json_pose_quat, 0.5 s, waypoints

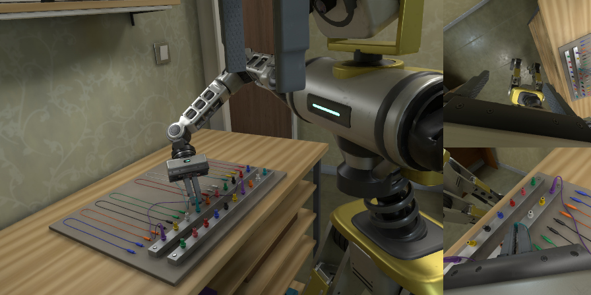R 283 -340 863, 1 75 -66, 100 -1 0, 6. L 294 174 1268, 0 0 -100, 0 -100 0, 110. Base. Camera 411 460 1312, -24 -90 -36, -95 29 -10
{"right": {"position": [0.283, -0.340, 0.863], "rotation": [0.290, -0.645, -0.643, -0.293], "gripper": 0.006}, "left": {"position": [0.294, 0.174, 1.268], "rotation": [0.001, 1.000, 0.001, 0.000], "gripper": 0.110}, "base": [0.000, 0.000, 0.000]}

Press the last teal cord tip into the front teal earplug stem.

{"right": {"position": [0.284, -0.341, 0.863], "rotation": [0.285, -0.647, -0.645, -0.288], "gripper": 0.017}, "left": {"position": [0.295, 0.173, 1.268]}}
